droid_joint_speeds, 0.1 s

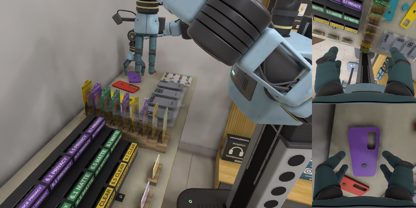R joints 84 61 -104 47 -79 74 -23, 502 -569 34, 0 0 -100, -99 -14 0, 82, tips 19 -49 131, 19 49 131, -19 49 131, -19 -49 131. L joints 122 18 -94 87 -60 98 -20, 428 19 336, 0 0 -100, 0 -100 0, 112, tips 19 66 131, 19 -66 131, -19 -66 131, -19 66 131. Torso joints 671. Base. Camera 417 627 568, -4 -85 -53, -100 1 7

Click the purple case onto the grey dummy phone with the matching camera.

[-0.08, -0.03, 0.00, -0.04, 0.03, -0.07, -0.02, 0.27, 0.000, 0.000, 0.000, 0.000, 0.000, 0.000, 0.000, 0.000, 0.000, 0.000, 0.000, 0.000, 0.00, 0.00, 0.00, 0.00, 0.00, 0.00, 0.00, 0.00, 0.000, 0.000, 0.000, 0.000, 0.000, 0.000, 0.000, 0.000, 0.000, 0.000, 0.000, 0.000, 0.000, 0.000, 0.000, 0.00]
